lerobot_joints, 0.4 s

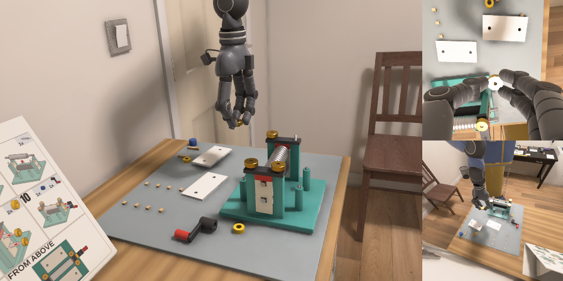R joints 115 32 -124 105 -65 14 -77, 768 -183 153, 1 0 -100, -54 -84 -1, 15, tips 0 -18 176, 15 19 178, -15 20 178. Torso joints 717. Camera 778 612 429, 7 -92 -38, -100 -4 -8
{"j1.pos": 115.1, "j2.pos": 32.0, "j3.pos": -123.9, "j4.pos": 105.0, "j5.pos": -65.3, "j6.pos": 14.4, "j7.pos": -77.1, "grip.pos": 10, "thumb_x.pos": 0.0, "thumb_y.pos": -17.8, "thumb_z.pos": 176.3, "index_x.pos": 15.2, "index_y.pos": 19.4, "index_z.pos": 177.9, "middle_x.pos": -15.2, "middle_y.pos": 20.0, "middle_z.pos": 178.2, "t1.pos": 716.8}

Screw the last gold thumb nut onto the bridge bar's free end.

{"j1.pos": 118.4, "j2.pos": 29.9, "j3.pos": -121.8, "j4.pos": 115.6, "j5.pos": -64.5, "j6.pos": 14.7, "j7.pos": -87.4, "grip.pos": 0, "thumb_x.pos": 0.0, "thumb_y.pos": -6.8, "thumb_z.pos": 172.0, "index_x.pos": 15.2, "index_y.pos": 11.5, "index_z.pos": 175.3, "middle_x.pos": -15.2, "middle_y.pos": 10.3, "middle_z.pos": 175.1, "t1.pos": 716.6}
